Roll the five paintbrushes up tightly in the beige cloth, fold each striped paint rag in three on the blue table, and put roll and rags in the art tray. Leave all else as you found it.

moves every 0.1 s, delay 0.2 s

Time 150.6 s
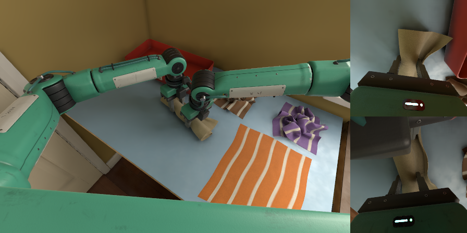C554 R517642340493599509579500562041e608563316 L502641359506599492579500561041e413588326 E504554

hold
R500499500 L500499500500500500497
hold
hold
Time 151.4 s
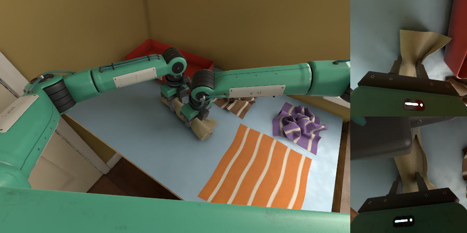C554 R517642340493599508579500562038e608563316 L502641360506599491579500561037e413588326 E504554

hold
hold
hold
hold
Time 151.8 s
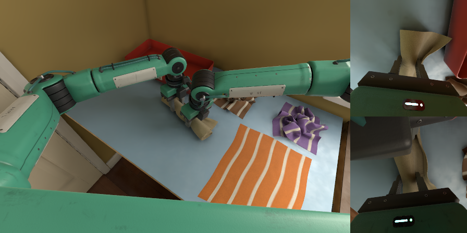C554 R517642340493599508579500562038e608563316 L502641360506599491579500561037e413588326 E504554

hold
hold
hold
hold
hold
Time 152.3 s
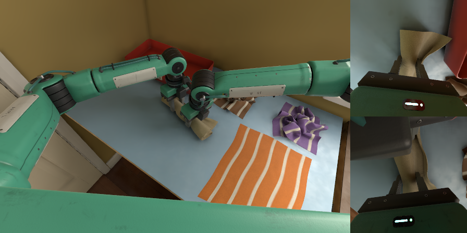C554 R517642340493599508579500562038e608563316 L502641360506599491579500561037e413588326 E504554

hold
hold
hold
hold
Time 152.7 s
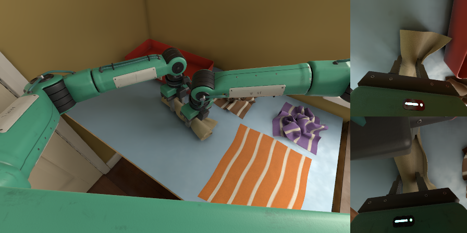C554 R517642340493599508579500562038e608563316 L502641360506599491579500561037e413588326 E504554

hold
hold
hold
hold
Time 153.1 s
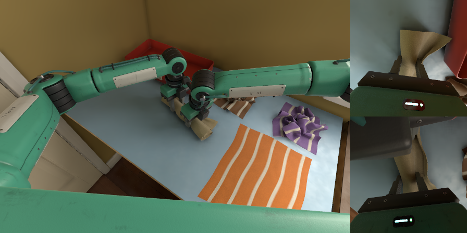C554 R517642340493599508579500562038e608563316 L502641360506599491579500561037e413588326 E504554

hold
hold
hold
hold
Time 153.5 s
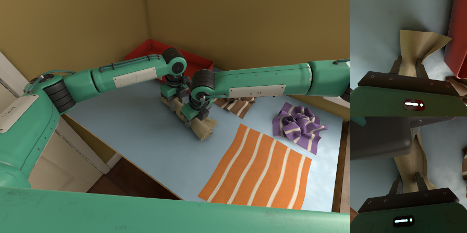C554 R517642340493599508579500562038e608563316 L502641360506599491579500561037e413588326 E504554

hold
hold
hold
hold
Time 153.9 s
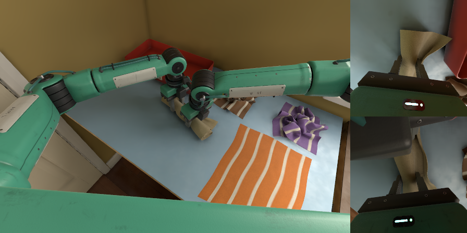C554 R517642340493599508579500562038e608563316 L502641360506599491579500561037e413588326 E504554

hold
hold
hold
hold
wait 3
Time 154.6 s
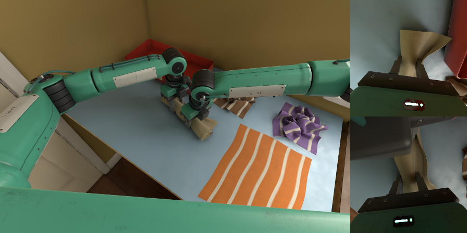C554 R517642340493599508579500562038e608563316 L502641360506599491579500561037e413588326 E504554

hold
hold
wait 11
R500499499500500500497 L500499499500500500497
hold
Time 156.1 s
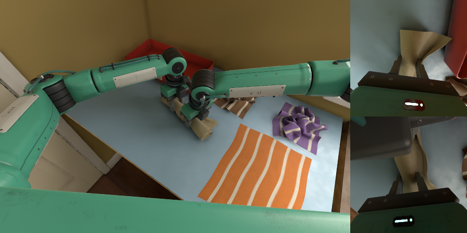C554 R517642340493599508579500562038e608563316 L502641360506599491579500561037e413588326 E504554

L500499499500500500497
R500499499500500500497
hold
hold
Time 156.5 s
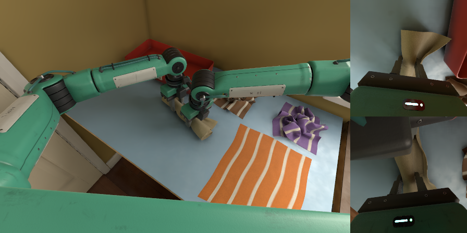C554 R517642340493599508579500562033e608563316 L502641360506599491579500561033e413588326 E504554

R499499499500500500497 L499499499501500500497
hold
R499499499500500500497 L499498499500500500497
R500498499
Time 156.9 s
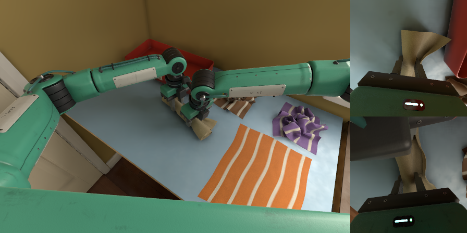C554 R517642340493599508579500562031e608563316 L502641360506599492579500562031e413588326 E504554

R500497499 L500497499
R500497499 L500497498
R499497498 L499496498
R499497499 L499497498500500500497
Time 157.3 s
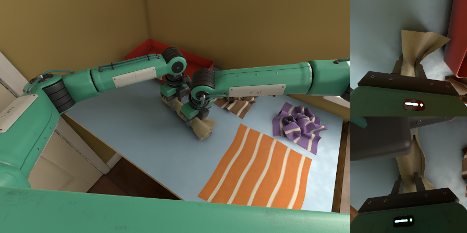C554 R517641340493599508579500562030e608562316 L502640359506599492579500562030e413587326 E504554

R499497499 L499496499
R499496499500500500497 L499496499
R499495498 L499496499
R499495498 L499495498500500500497
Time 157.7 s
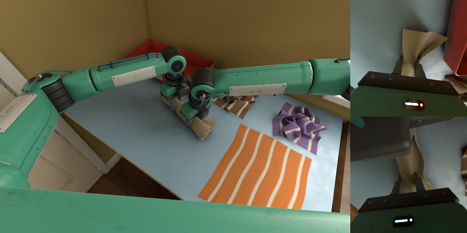C554 R517640339493599508579500562029e608562316 L501639359507599492579500562029e412587327 E504554

R499494498500500500497 L499494498
R499493498 L499492498500500500497
R498491498500500500497 L498491498
R498489497 L498490497500500500497
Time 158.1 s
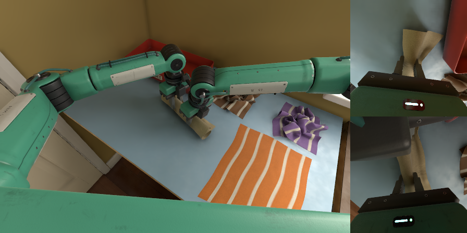C554 R516638339493599508579500562025e608561316 L501637359506599492579500562024e412586327 E504554

R498487497 L498488497
R498486497501500500497 L497486497500500500497
R497485497e498490501 L497484497e500497501
R497484497500500500497 L497483497500500500497e499492502
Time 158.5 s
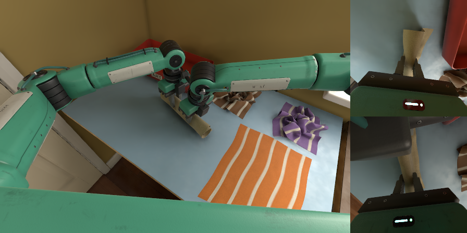C554 R516634338493599508579500562021e607559316 L500633358507599491579500562020e411585327 E504554

R496483497 L497483497
R496484496500500500497 L496483497
R497486496 L497486497
R498488498 L498488498
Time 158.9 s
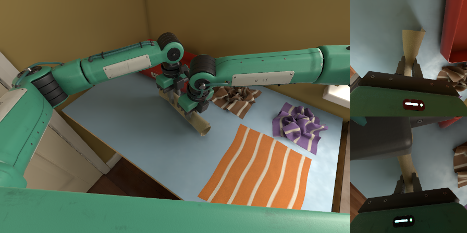C554 R514628338493599508579500562019e607555316 L499627357507599492579500562018e409582327 E504554

R499492498 L499492498
hold
L499498499
hold
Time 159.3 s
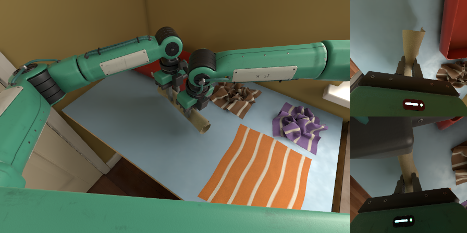C554 R513624337493599508579500562019e607552317 L498623357507599492579500562018e409580328 E504554

hold
L500499499
hold
hold
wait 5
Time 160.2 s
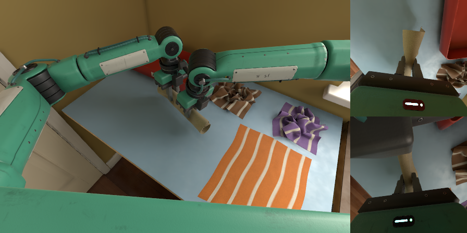C554 R513624337493599508579500562019e607552316 L498623357507599491579500562018e408580328 E504554

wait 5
R496498500 L495498500
R491498501 L490498500
R488498501500499499500 L487498501500499500500
R487498502 L486498501
R486497502500499500500 L485497502500499500500
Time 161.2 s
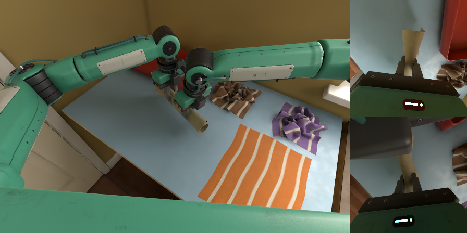C554 R511623337493599508578500562019e605552317 L496622357507599491579500562018e407580327 E504554

R485497502 L484497502
R483497502500499500500 L482497502500499500500
R483498503 L481497502
R482498503500499500500 L481497503500498501500
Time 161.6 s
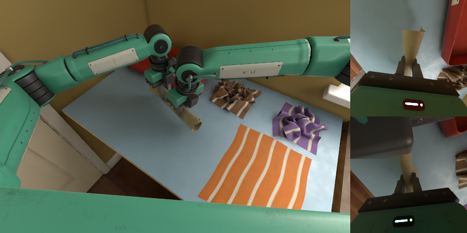C554 R505623339493599508577500563019e599552320 L489622358507599491578500563018e402579325 E504554

R482498503500499500500 L481497503
R481497503 L480497503500499500500
R480497504501499500500 L479498503500499500500
R479498504501498500500 L477498503500498500500
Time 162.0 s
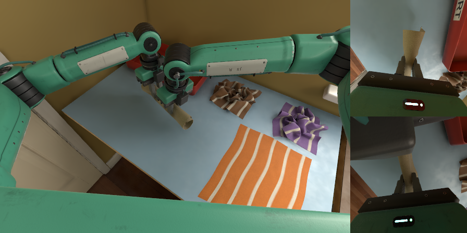C554 R497622340493599507576500564019e592553322 L481621359506599492576501564018e396579323 E504554

R478498504500498500500 L477498503
R478498504500498500500 L477498503500498500500
R478499504 L477499504e485496492
R477499504500499500500 L476499503500498500500e484495491
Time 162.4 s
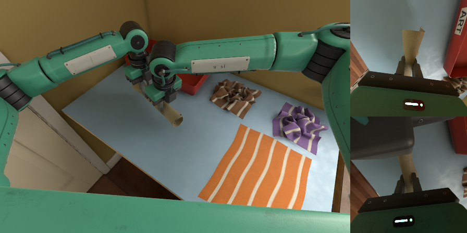C554 R488622342493599507575500566019e584553325 L472621361507599492575500566018e389578319 E504554

R476499503500499500500 L475498503
R476499503501498500500 L475499502501498501500
R477499503501498500500 L475499503
R478499505500498501500 L476499504500498500500
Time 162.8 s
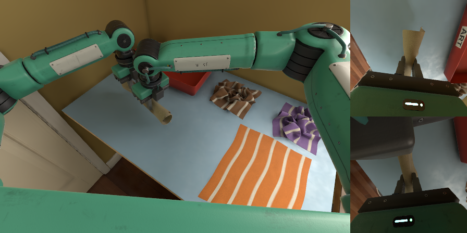C554 R477622345493600507573500568019e571554326 L460621363507599492573500568018e381576314 E504554

R478499506 L477499505500498500500
R479500508500498500500 L478500507500498500500
R481500511 L480500510500498500500
R484502515501498500500 L483502514500498500500
